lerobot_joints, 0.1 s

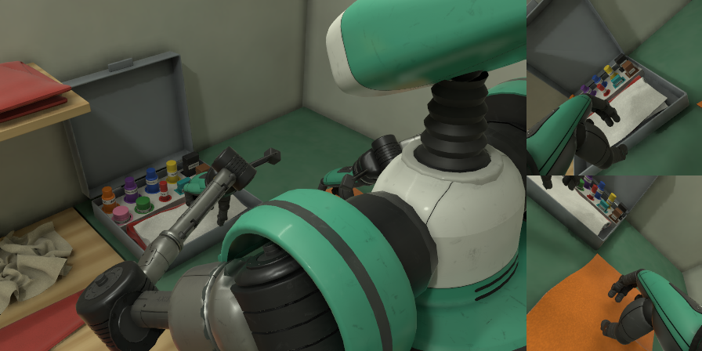R joints 89 80 -117 128 -153 46 -108, 416 -266 51, 0 0 -100, 100 7 0, 38, tips 15 20 124, 24 73 125, 6 73 125, -10 40 66, -21 39 60. L joints 61 20 -72 94 20 -76 67, 546 -26 92, 8 -3 -100, -99 6 -8, 38, tips 15 -20 124, 24 -73 125, 6 -74 126, -10 -40 66, -21 -39 59. Torso joints 258. Base. Camera -194 457 789, 63 -53 -56, -64 -77 0
{"right_j1.pos": 89.3, "right_j2.pos": 80.2, "right_j3.pos": -116.6, "right_j4.pos": 127.8, "right_j5.pos": -152.5, "right_j6.pos": 46.1, "right_j7.pos": -107.9, "right_grip.pos": 39, "right_thumb_x.pos": 15.2, "right_thumb_y.pos": 20.4, "right_thumb_z.pos": 124.3, "right_index_x.pos": 24.1, "right_index_y.pos": 73.3, "right_index_z.pos": 125.4, "right_middle_x.pos": 6.4, "right_middle_y.pos": 73.0, "right_middle_z.pos": 125.0, "right_ring_x.pos": -9.7, "right_ring_y.pos": 39.9, "right_ring_z.pos": 66.0, "right_little_x.pos": -21.4, "right_little_y.pos": 39.1, "right_little_z.pos": 60.0, "left_j1.pos": 60.9, "left_j2.pos": 20.1, "left_j3.pos": -72.2, "left_j4.pos": 94.2, "left_j5.pos": 20.4, "left_j6.pos": -76.1, "left_j7.pos": 66.7, "left_grip.pos": 39, "left_thumb_x.pos": 15.0, "left_thumb_y.pos": -20.5, "left_thumb_z.pos": 124.2, "left_index_x.pos": 23.6, "left_index_y.pos": -72.9, "left_index_z.pos": 125.2, "left_middle_x.pos": 6.5, "left_middle_y.pos": -73.7, "left_middle_z.pos": 125.6, "left_ring_x.pos": -9.7, "left_ring_y.pos": -40.4, "left_ring_z.pos": 65.9, "left_little_x.pos": -21.2, "left_little_y.pos": -38.6, "left_little_z.pos": 59.3, "t1.pos": 258.3, "forward.pos": 0.0, "left.pos": 0.0, "turn_left.pos": 0.0}

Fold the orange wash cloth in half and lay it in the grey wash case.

{"right_j1.pos": 89.6, "right_j2.pos": 84.4, "right_j3.pos": -116.4, "right_j4.pos": 126.4, "right_j5.pos": -149.7, "right_j6.pos": 42.2, "right_j7.pos": -113.5, "right_grip.pos": 40, "right_thumb_x.pos": 15.0, "right_thumb_y.pos": 20.5, "right_thumb_z.pos": 124.3, "right_index_x.pos": 24.1, "right_index_y.pos": 73.2, "right_index_z.pos": 125.5, "right_middle_x.pos": 6.4, "right_middle_y.pos": 73.1, "right_middle_z.pos": 124.9, "right_ring_x.pos": -9.8, "right_ring_y.pos": 39.9, "right_ring_z.pos": 66.1, "right_little_x.pos": -21.2, "right_little_y.pos": 39.1, "right_little_z.pos": 60.0, "left_j1.pos": 59.8, "left_j2.pos": 14.8, "left_j3.pos": -74.1, "left_j4.pos": 93.9, "left_j5.pos": 17.8, "left_j6.pos": -80.2, "left_j7.pos": 69.2, "left_grip.pos": 40, "left_thumb_x.pos": 15.2, "left_thumb_y.pos": -20.8, "left_thumb_z.pos": 124.2, "left_index_x.pos": 23.5, "left_index_y.pos": -72.9, "left_index_z.pos": 125.2, "left_middle_x.pos": 6.4, "left_middle_y.pos": -73.7, "left_middle_z.pos": 125.6, "left_ring_x.pos": -9.8, "left_ring_y.pos": -40.5, "left_ring_z.pos": 65.2, "left_little_x.pos": -20.9, "left_little_y.pos": -38.6, "left_little_z.pos": 59.3, "t1.pos": 258.3, "forward.pos": 0.0, "left.pos": 0.0, "turn_left.pos": 0.0}
